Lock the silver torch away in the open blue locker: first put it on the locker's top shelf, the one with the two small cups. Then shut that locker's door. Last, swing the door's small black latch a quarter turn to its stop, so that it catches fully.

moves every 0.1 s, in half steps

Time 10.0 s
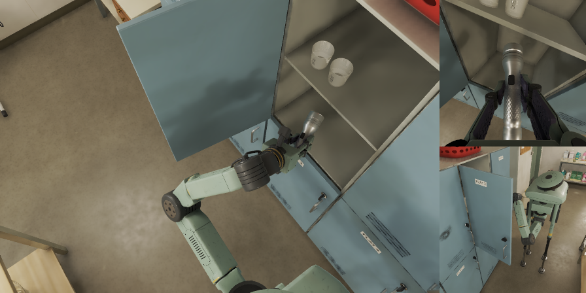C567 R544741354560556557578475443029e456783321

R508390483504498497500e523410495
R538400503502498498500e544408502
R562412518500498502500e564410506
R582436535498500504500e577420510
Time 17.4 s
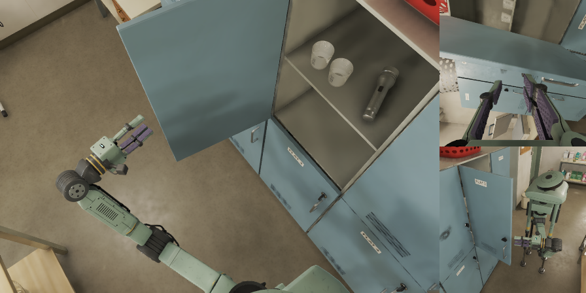C567 R430741369568506573509598483042e432811296

R528538598524510515500
R547532575519510512500
R555522545513506508500
R546512522509504505500
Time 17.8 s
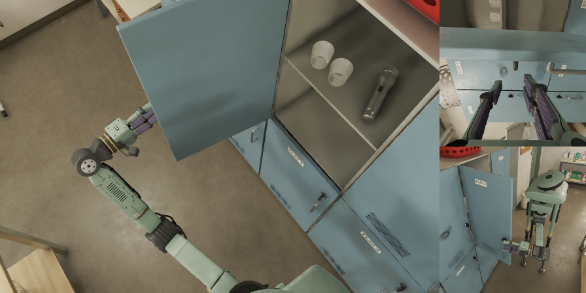C567 R438748385573502568500600497042e438814303

R521504507
hold
hold
R500500498
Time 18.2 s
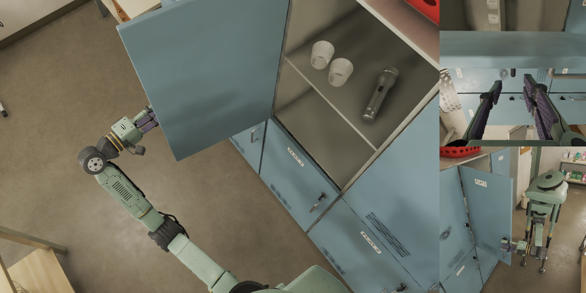C567 R441749386574502568499600499042e439816304

R508500485
R516500468500502500500
R523500448e503528492
R528500435500504500500
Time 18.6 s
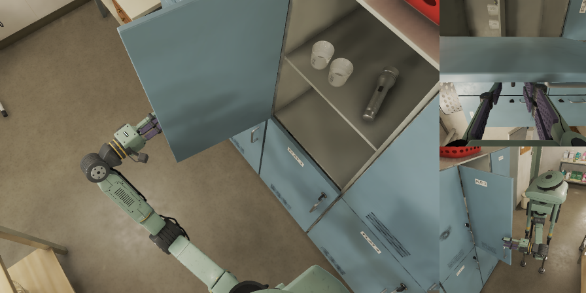C567 R445749378574502567499600499042e439820302

R540500420
R550498410500506500500
R561498405500508500500e506540483
R566500408500510500500e510538487
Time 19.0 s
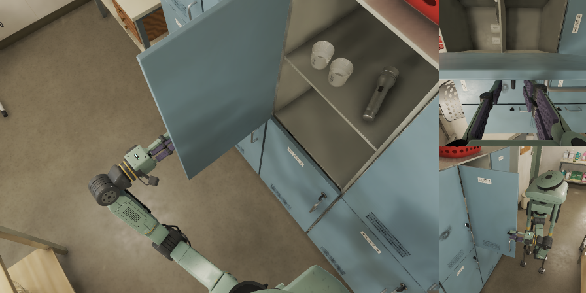C567 R455748360576501565499600499042e440828298

R576500411500512500500e509532489
R582498414500514500500e509526491
R589498423498514500500e510522497
R591500431498514502500e512516504
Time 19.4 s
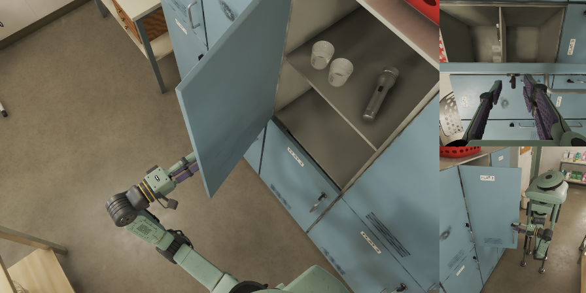C567 R473749343581502559499600499042e442835296

R599500436500514502500
R602498442500514502500
R609498451498516502500
R610500460498514502500
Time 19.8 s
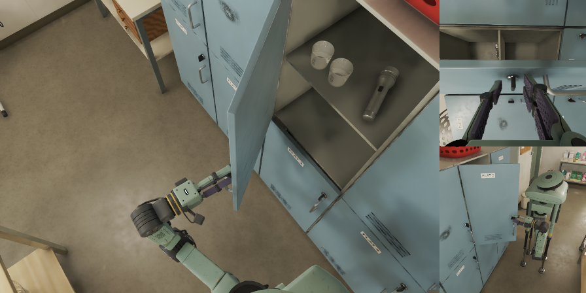C567 R494748332586504551497600498042e445837298

R613500468500514502500e524498531
R612498474500512500500e528496536
R617498483500510500500e531490538
R616498491500506500500e531488538
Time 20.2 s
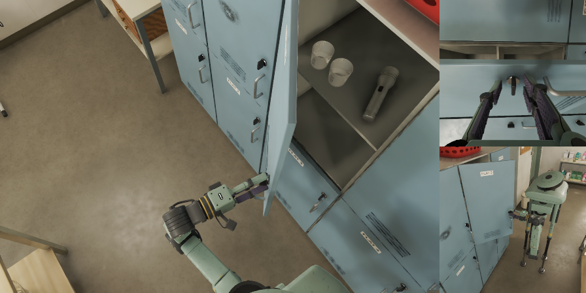C567 R518748327589504545496600498042e450835304

R615500497e533486541
R608500504e535484543
R606500509502498498500
R601500515502496496500
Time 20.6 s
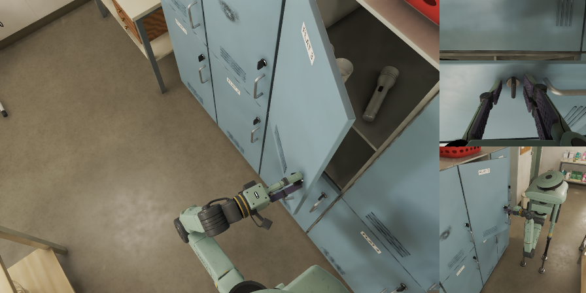C567 R541749328589504545496600499042e457831313

R592500520502494496500
R586500523501494496500
R575500526500492498500e544486536
R569500527502492498500
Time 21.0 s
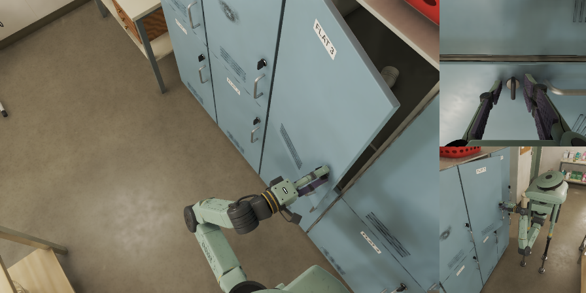C567 R558749332587502549499600499042e466828320

R563498528502492498500
R553500527500492498500
R547500526500492498500
R543500526500492498500
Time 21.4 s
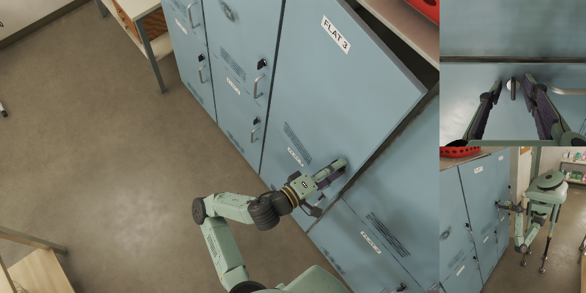C567 R570748337585500553500600500042e473825325

R535500523
R530500520500494500500e527498513
R522500517
R519500512500496500500
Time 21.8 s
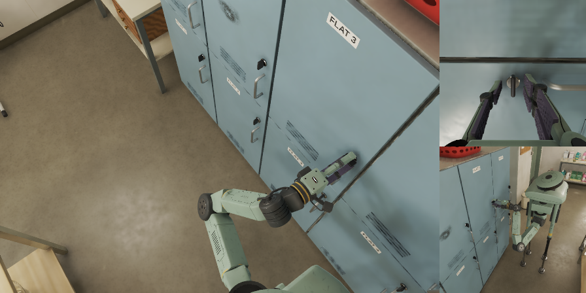C567 R576748341583500556500600500042e478823328

R509498507
R504500502
hold
hold
R500502500500498500488
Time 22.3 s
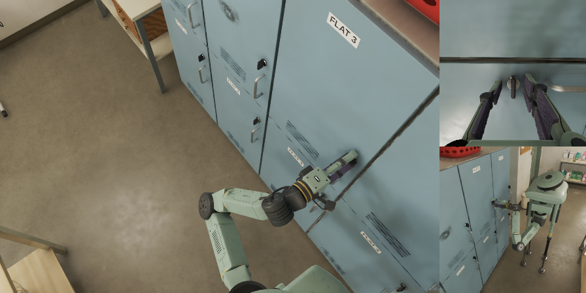C567 R577748342583500556500600500042e479823328

R500502500500498500460
R500502498500500500460
R500500498500500500500
hold
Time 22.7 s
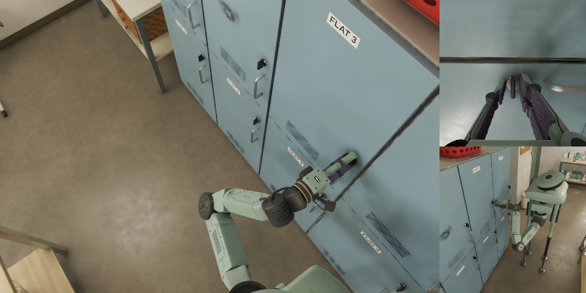C567 R577749342582500557500600500027e479823328

hold
hold
hold
hold
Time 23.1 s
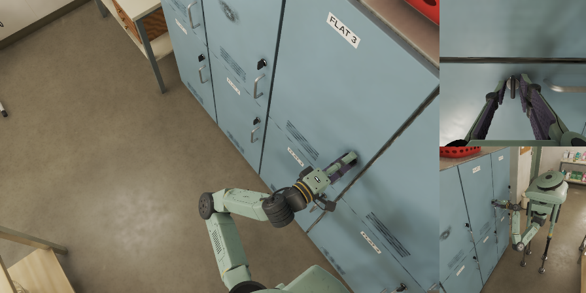C567 R577749342582500557500600500027e479823329

R500500500500500500510
R500500500500500500506
hold
hold
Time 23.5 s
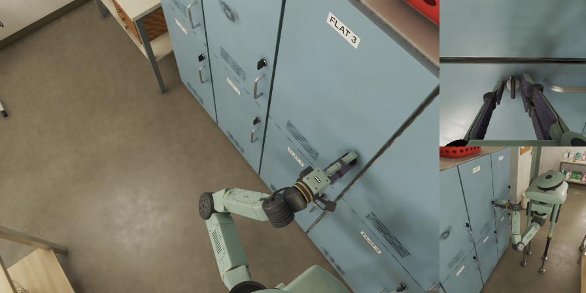C567 R577749342582500557500600500033e479823329

R498500500
R495500495
R493500495500500500467
hold
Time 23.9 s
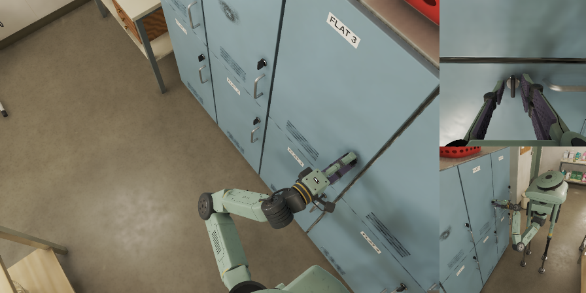C567 R576749341582500557500600500030e479823328

hold
hold
hold
R500500500
